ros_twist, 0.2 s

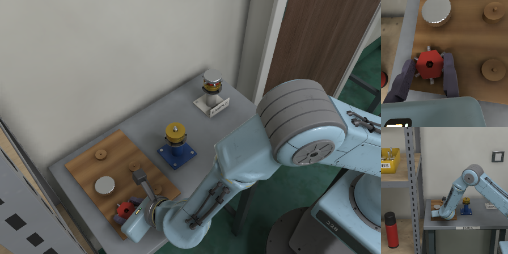R 526 -398 34, 20 -80 -56, -97 -24 -1, 47. Camera 650 -51 805, -39 -45 -80, -75 66 0

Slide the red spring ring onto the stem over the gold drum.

twist: {linear: {x: 0.000, y: 0.000, z: 0.000}, angular: {x: 0.00, y: 0.00, z: 0.00}}
gripper: {position: 0.037}
